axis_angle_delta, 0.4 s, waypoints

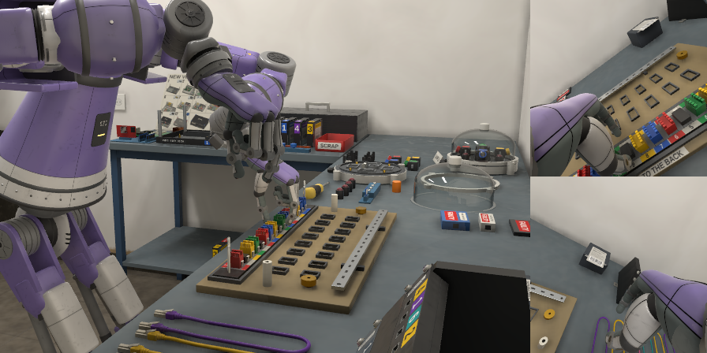R 513 -321 218, 0 -1 -100, 96 -26 1, 19, tips 15 23 124, 15 70 125, 7 44 74, -10 40 66. L 441 12 53, 1 -1 -100, -100 2 -1, 19, tips 15 -23 124, 15 -70 125, 6 -44 72, -10 -40 66. Base. Camera 797 -1075 384, -32 92 -21, 94 33 0

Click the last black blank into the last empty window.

right position: 0.0 0.0 0.0; thumb: 0.0 0.0 0.0; index: 0.0 0.0 0.0; middle: 0.0 0.0 0.0; ring: 0.0 0.0 -0.1
left position: 1.8 0.1 -0.9; rotation: 0.02 0.97 0.23 4.0; gripper: 1.9; thumb: 0.0 0.0 0.0; index: 0.0 0.0 0.0; middle: 0.0 0.0 0.1; ring: 0.0 0.0 0.0
base: 0.0 0.0 0.0
